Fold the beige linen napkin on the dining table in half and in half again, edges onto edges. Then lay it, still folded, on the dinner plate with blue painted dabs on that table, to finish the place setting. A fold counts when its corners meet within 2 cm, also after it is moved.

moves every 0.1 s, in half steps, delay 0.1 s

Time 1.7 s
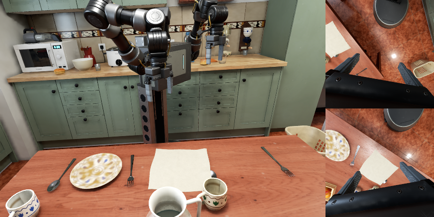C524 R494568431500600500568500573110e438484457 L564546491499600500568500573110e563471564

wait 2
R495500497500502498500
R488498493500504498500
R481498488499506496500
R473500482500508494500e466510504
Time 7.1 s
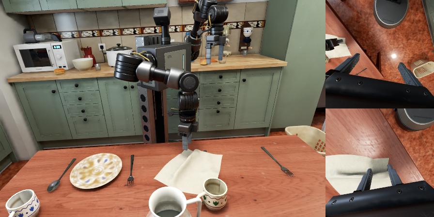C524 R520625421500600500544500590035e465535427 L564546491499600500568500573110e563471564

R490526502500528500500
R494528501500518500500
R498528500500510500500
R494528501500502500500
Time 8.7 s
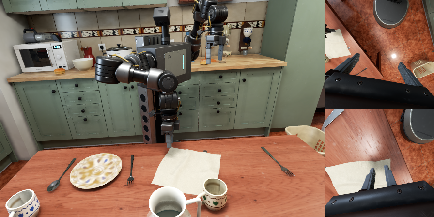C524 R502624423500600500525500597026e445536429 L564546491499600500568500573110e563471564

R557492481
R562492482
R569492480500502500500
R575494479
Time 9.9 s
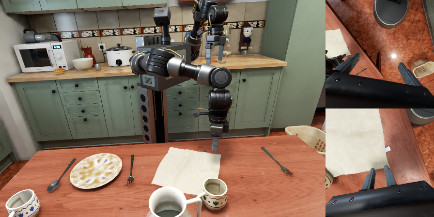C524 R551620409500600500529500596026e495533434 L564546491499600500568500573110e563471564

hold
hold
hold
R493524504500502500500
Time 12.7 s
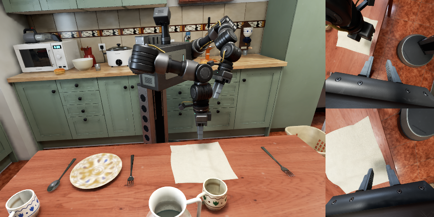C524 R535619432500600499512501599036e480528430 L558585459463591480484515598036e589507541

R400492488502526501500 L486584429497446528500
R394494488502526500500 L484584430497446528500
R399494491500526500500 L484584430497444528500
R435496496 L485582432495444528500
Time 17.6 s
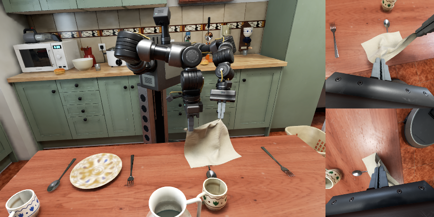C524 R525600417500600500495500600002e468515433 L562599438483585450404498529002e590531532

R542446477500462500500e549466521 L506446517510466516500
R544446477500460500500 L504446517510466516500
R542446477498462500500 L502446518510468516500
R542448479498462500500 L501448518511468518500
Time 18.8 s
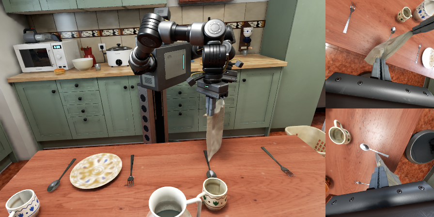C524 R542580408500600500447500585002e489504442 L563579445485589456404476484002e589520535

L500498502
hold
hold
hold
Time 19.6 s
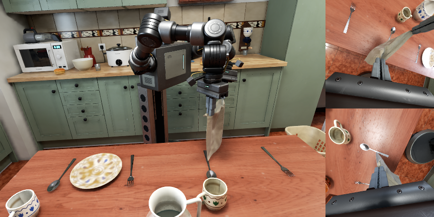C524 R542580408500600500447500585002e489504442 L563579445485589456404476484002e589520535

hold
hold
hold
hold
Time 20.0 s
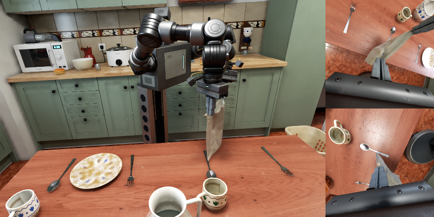C524 R542580408500600500447500585002e489504442 L563579445485589456404476484002e589520535

hold
hold
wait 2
R516528482 L516528483499500496500
R534554464 L534556464496498493500
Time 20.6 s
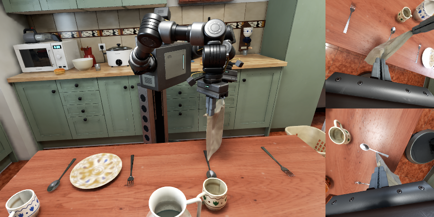C524 R542580408500600500447500585002e489504442 L563579445485589456404476484002e589520535

R551570456 L553568456492498494500
R561564458 L563564457490498492500
R565558463 L567558464487496491500
R565552465495500497500 L566554467485496491500
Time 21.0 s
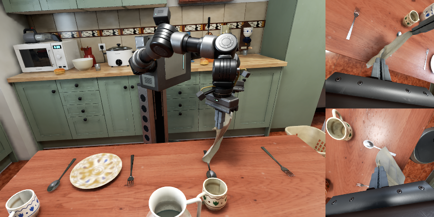C524 R551592401500600500447499585002e504515443 L572591437490587452403480484002e588528532

R565554465490500492500 L569552464479496491500
R566556460484500487500 L570556459477496491500
R566552459480500485500 L568552460475496490500
R564544461479500481500 L564546461477496489500
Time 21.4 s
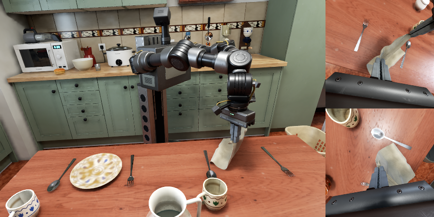C524 R564603393504600495447507584002e520531448 L586603430496581442403483483002e593539532

R561536464476500477500 L561536466477496489500
R556526467474500478500 L556526469481496490500
R535512477482500484500 L536514480488498493500
L512504491
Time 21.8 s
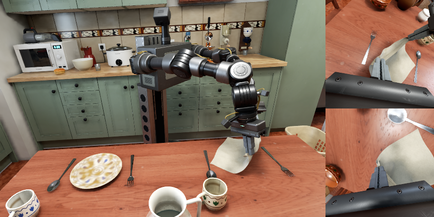C524 R576612386517596479449527582002e521538447 L599611422503572430402488483002e595549532

hold
hold
hold
R500500500
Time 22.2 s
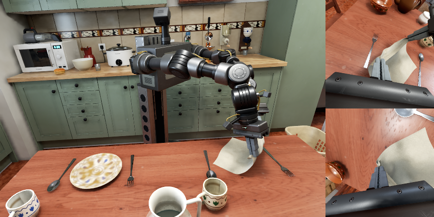C524 R578612385520595476450531581002e519538446 L600611421504570429402489483002e594550532

hold
L498500500
hold
hold
L500500500
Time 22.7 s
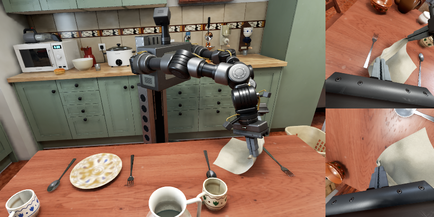C524 R578612385520595476450531581002e519538446 L600611421504570429402489483002e594550532

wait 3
R478506520510506506500 L485506514508504498500
R456516538520512514500 L470512528516510498500
R446520547525514516500 L459518535520512497500
R448524546525514518500 L459522535520512499500
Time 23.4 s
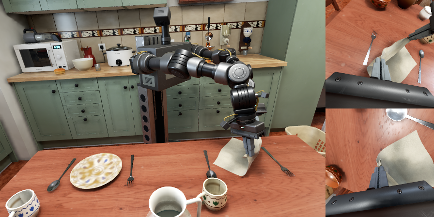C524 R574613388515597481452524584002e518537445 L597613424503574432401490486002e594549532

R449532544523510517500 L457532536519510501500
R453540541518506514500 L457538534519508501500
R455548534513502511500 L458546531516502498500
R462550528508500508500 L461548526511498495500
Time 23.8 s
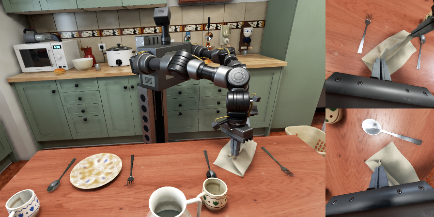C524 R564620397503600495457506590002e517539444 L589619431498582443401492492002e593548531

R472548520505500503500 L474548521506496490500
R485544512 L485544514503496487500
R495538505 L495538505
R502528500500500500511 L500530500501500496511
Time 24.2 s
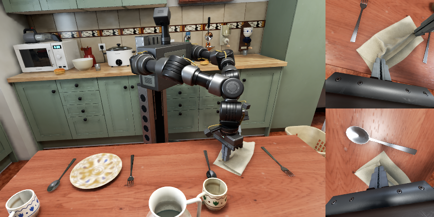C524 R558630401500600500457501590002e512543440 L583628435504585447401499490002e590551530

R503516497 L504516499
R498506500500500500523 L503506503500500500522
R492502502 L498500509
R488502503500500500511 L497500511498500500512
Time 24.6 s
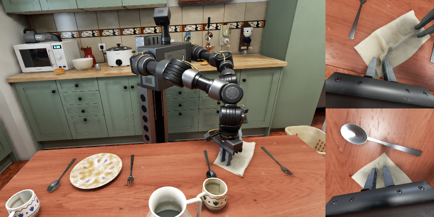C524 R558633401500600500457501590025e512546440 L583632435506585448401500490024e589554530

R486502502 L499500511
R486502503 L499500513500500500500
R486502502 L497500513
R488498501 L498494509
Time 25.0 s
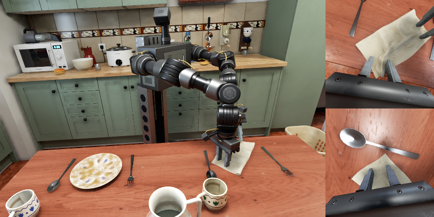C524 R556633402500600499457501590035e509545438 L583632438506585447401500489036e593553531

R492476500 L499472504
R498452500500496500504 L501450504502500500497
R505450505500474500500 L511444510506498500500
R511468510500450502500 L522452515511496501500
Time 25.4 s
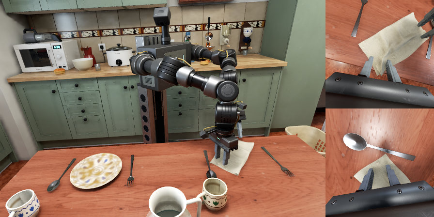C524 R554629402500600500456501590036e506541437 L582627439506585447401500489036e595549532

R517482510500434502500 L532460519513496503500
R519488512500428500500 L536466522515496500500
R519490512500428500500 L541466525515496500500
R520490515500428500500 L542466527515496500500
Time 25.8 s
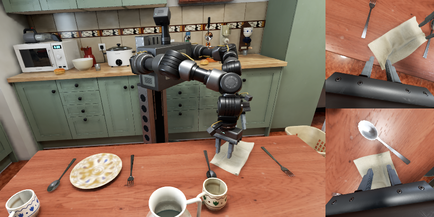C524 R557624404500600500423500564040e508536439 L588619443506589455401501487033e595542533

R522488515500428500500e519498512 L547466529515496500500
R525488516500428500500e519500512 L552468532515496500500
R527492516500428500500e522502513 L554468534515494500500
R529492517500428500500e522498515 L556470535515494502500
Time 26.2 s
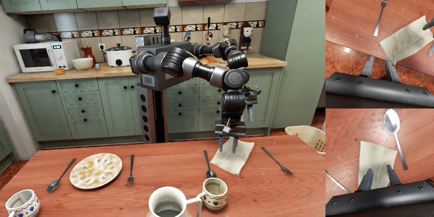C524 R562622407500600500402500518040e512535442 L598612448507593464401502484033e596536534

R530492519500428500500e525496518 L559472537515496502500
R530492519500428500500e525498518 L562474540515496500500
R534492520500426500500e528502520 L566476541515496500500
R535494522500426500500e531502523 L571478542515496500500
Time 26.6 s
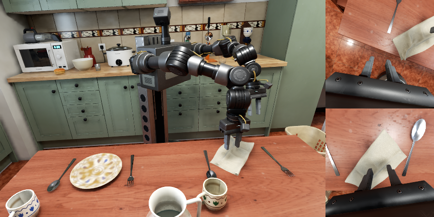C524 R568620410500600500406500467040e517534445 L610606456507596474402502481033e596532535

R535496524500428500500e531502525 L571482544515496500500e488496495
R534496520500434500500e531502525 L567482543515496500500e491494496
R522496513500456500500e518502514 L544486528
L518496512504498499500
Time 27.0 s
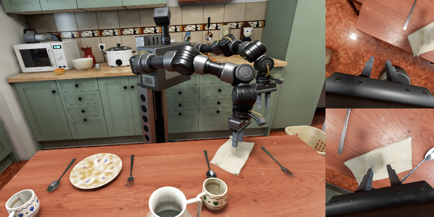C524 R575619415500600500434500425040e524535450 L624602465507599484402503479033e594531534

R500500502 L500500502
hold
R500500500
R494502500500516498478
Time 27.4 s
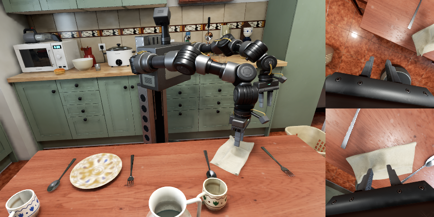C524 R576619416500600500440500420040e525535451 L626601466507599486403504478033e594530534

R481506497499544496500
R467510494501564496500
R463512493501572496500
R464514495501574496500
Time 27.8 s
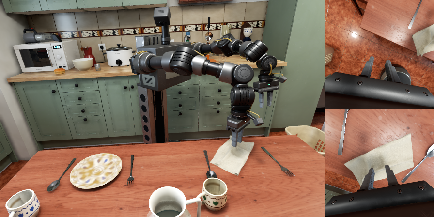C524 R573620415502600499422501438024e519535446 L626601466507599486403504478033e594530534

R466514496500574494500
R466512496500574494500
R466512494500572494500e449508472
R466512494501572496500e453502477
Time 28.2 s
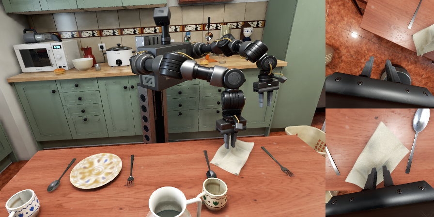C524 R565623414505600498401505486018e507538438 L626601466507599486403504478033e594530534

R466512494503572495500e451506477
R466512496502574493500e456506480
R466512496500574494500e456504482
R472508497501558496500e468506488
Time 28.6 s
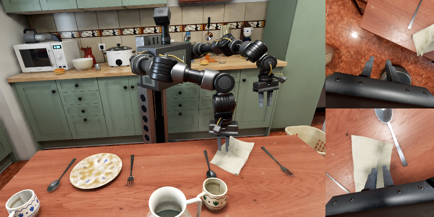C524 R558626413508600496407509537018e497540433 L626601466507599486403504478033e594530534

R485504498501530498500e484506494
Re496498499
hold
hold
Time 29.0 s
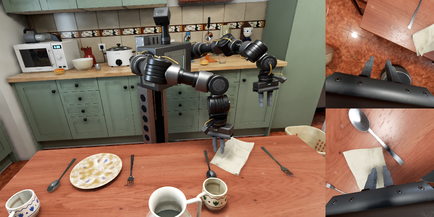C524 R554627412508599494420510560018e493540432 L626601466507599486403504478033e594530534

R500518502
R500534502
R500538500
R500528500498500500497
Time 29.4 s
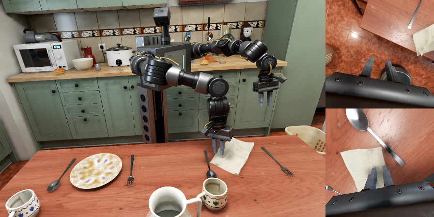C524 R555630412508599494420510559018e493542432 L626601466507599486403504478033e594530534

R500516500498500499500
R499510502498500499492
R499508502499500496496
R498508500499500496500
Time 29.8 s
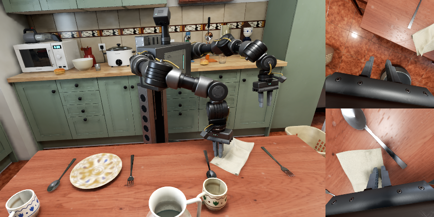C524 R554633412509599493420511559009e493544432 L626601466507599486403504478033e594530534

R497508503497500497500
R495508503497500497500
R495510503497500497500
R495506503497500497530
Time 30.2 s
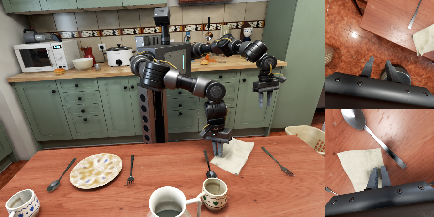C524 R554633413511599491421515559010e490544431 L626601466507599486403504478033e594530534

R495488503
R496472501500496502500
R506466500501472504500
R515468502500446506500
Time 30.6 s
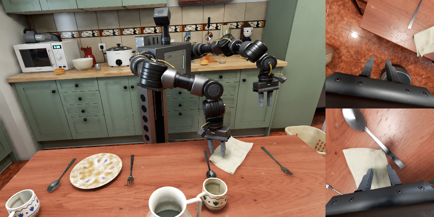C524 R554630413512599490420516558040e488542430 L626601466507599486403504478033e594530534

R520476505498430509500
R524480504498428509500
R526482504500428508500
R528482503500428508500
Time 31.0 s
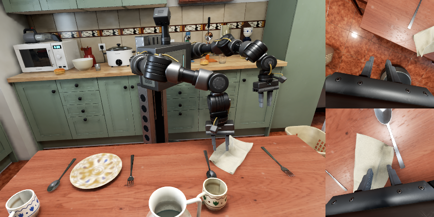C524 R557625414511599495402511519040e494538432 L626601466507599486403504478033e594530534

R530482505498428509500e554474527 L500500500
R533484506498428509500e560474532
R537486507498428509500
R539488507498428509500
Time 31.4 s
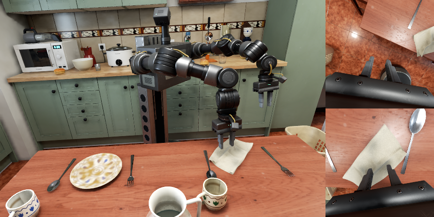C524 R563622414506600499405505468040e505533438 L626601466507599486403504478033e594530534

R541488506498428509500e564502541
R538490505500434506500
R524494504499456504500
R511498501
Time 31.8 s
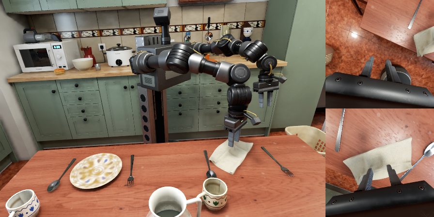C524 R571619416501600500432500427040e518532446 L626601466507599486403504478033e594530534

hold
hold
hold
R494528501500502500500e496528491
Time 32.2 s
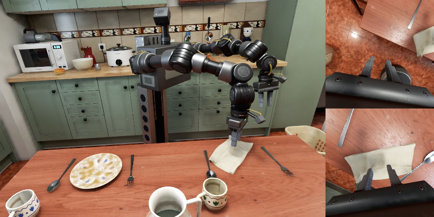C524 R573619416500600499438499422040e520532448 L626601466507599486403504478033e594530534

R490556502500504500500
R488566503
R492554502500504500500
R497538503
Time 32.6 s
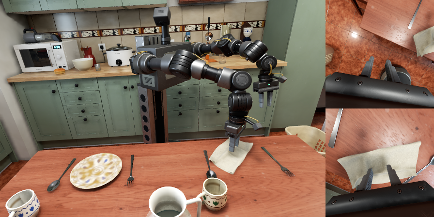C524 R571628416500600499436499423040e519539446 L626601466507599486403504478033e594530534

R500526502500502500493
R500516500
R500508500500500500490
R498508499500498500490
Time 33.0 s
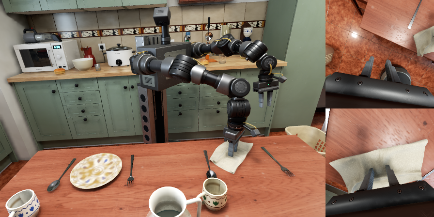C524 R571633417500600500435500424033e520543446 L626601466507599486403504478033e594530534

R498510499500498500490
hold
R500508500500500502491
hold
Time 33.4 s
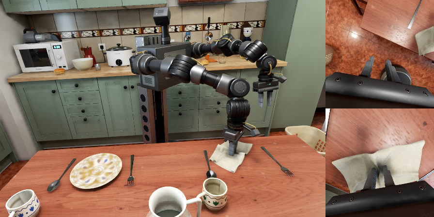C524 R571633416501600500436500423020e519543445 L626601466507599486403504478033e594530534

R500506500500500500494
R500506500500500500494
R498508499
R498508499
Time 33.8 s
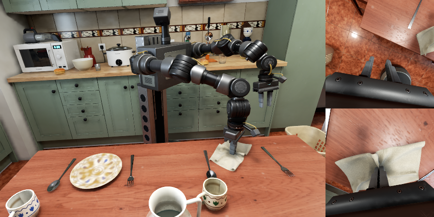C524 R571633417500600500436500424003e519543446 L626601466507599486403504478033e594530534

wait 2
R498488499
R498466499
R500440498
R500428502
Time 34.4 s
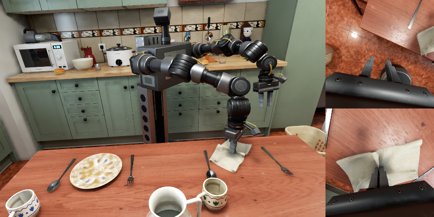C524 R571631416500600500436500424003e519541445 L626602466507599486403504478033e594530534

R500418502
R500416502
R500410500
R500412500
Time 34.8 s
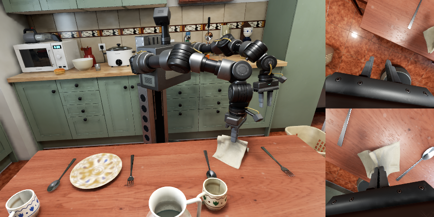C524 R571615416500600500436500424003e518531446 L626601466507599486403504478033e594530534

R499440502
R499476502
hold
hold
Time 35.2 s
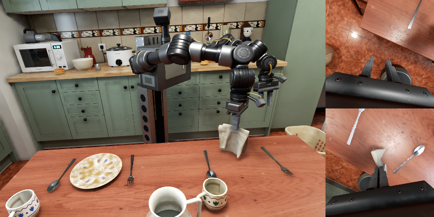C524 R571602417500600500436500423003e518524448 L626601466507599486403504478033e594530534

hold
hold
hold
hold
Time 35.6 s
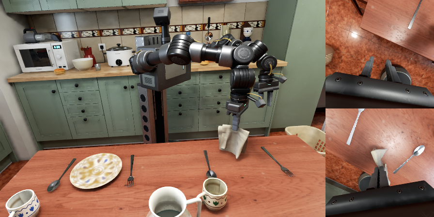C524 R571603417500600500436500423003e518524448 L626601466507599486403504478033e594530534

hold
hold
hold
hold
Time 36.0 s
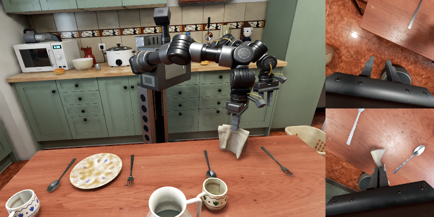C524 R571603417500600500436500423003e518524448 L626601466507599486403504478033e594530534

hold
hold
hold
hold
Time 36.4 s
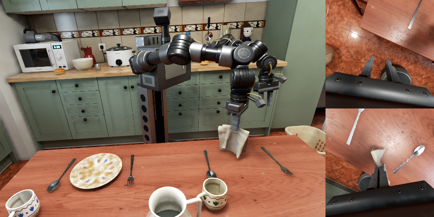C524 R571603417500600500436500423003e518524448 L626601466507599486403504478033e594530534

hold
hold
hold
hold
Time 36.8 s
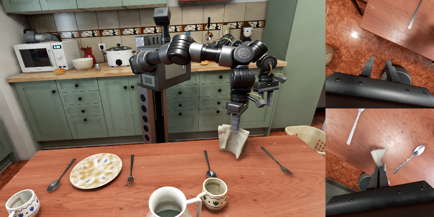C524 R571603417500600500436500423003e518524448 L626601466507599486403504478033e594530534

hold
hold
hold
hold
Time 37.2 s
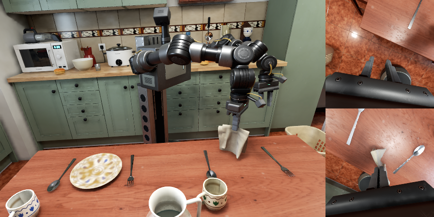C524 R571603417500600500436500423003e518524448 L626601466507599486403504478033e594530534

hold
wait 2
R500492500e500490500 L500492500e502494501
R500480500e500478500 L500480500e502480501
R500462500e500462500 L500464500e500464500
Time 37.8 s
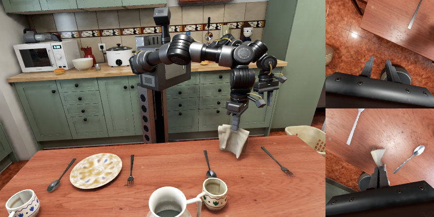C524 R571602417500600500436500424003e518523448 L626601466507599486403504478033e594530534

R500450500e500452500 L500450502e500454500
R500440500e500446502 L500440502e498448500
R500444500e500448502 L500444500e498448500
R500450502e500452500 L498450500e500452500
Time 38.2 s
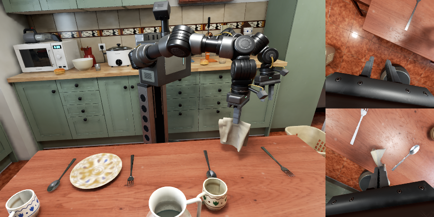C524 R571593416500600500436500424003e518514449 L626591466507599486403504478033e594521534

R500454502e500454500 L498454500e500454500
R500454500e500454500 L500454500e500456500
R500456500e500454500 L500456500e500456500
R500464500e500460498 L500462500e504460501
